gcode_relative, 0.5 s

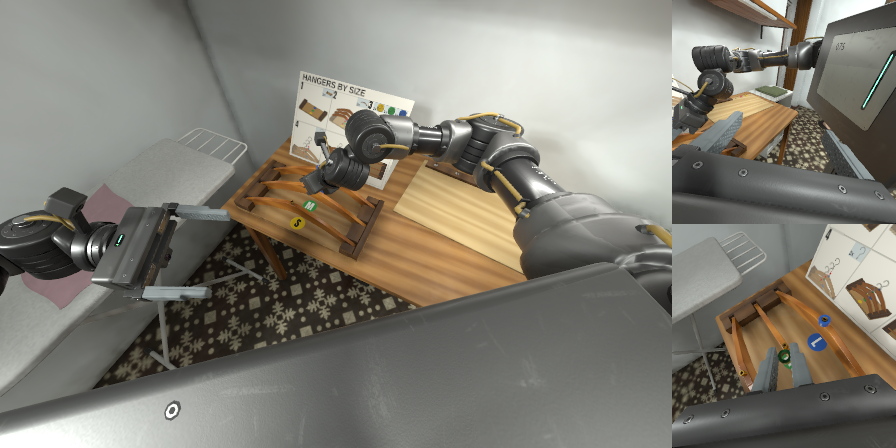R 579 -45 166, 63 33 -71, 46 -89 -1, 18. L 299 131 347, -20 -97 -12, -98 21 -6, 110. Base. Camera 118 -16 645, 52 -12 -84, -22 -97 0

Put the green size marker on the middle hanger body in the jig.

T1 G91 G1 X8.7 Y4.4 Z-1.2 A0.0 B0.0 C0.0 S0.0
